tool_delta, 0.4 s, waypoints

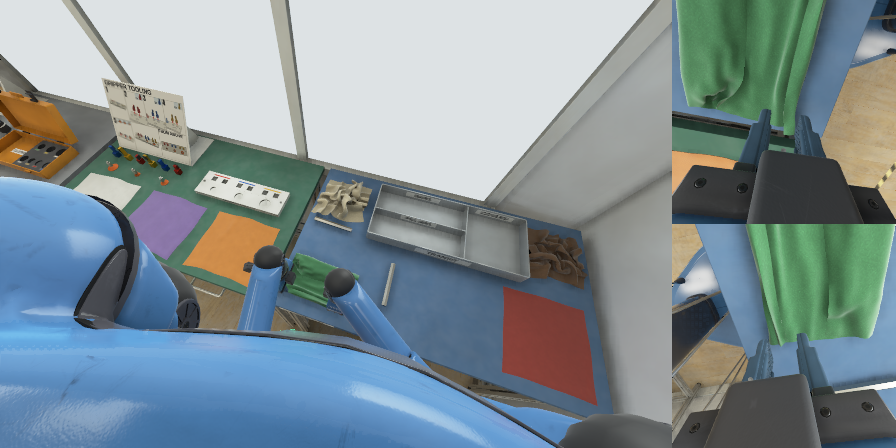R 12 834 201, 1 100 3, 32 -4 95, 30. L -168 834 265, 2 100 4, -32 4 -95, 30. Base. Camera 896, 0 86 51, 100 0 0

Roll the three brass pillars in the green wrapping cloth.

R500495499504499500500 L495503500496500500500 B500500500
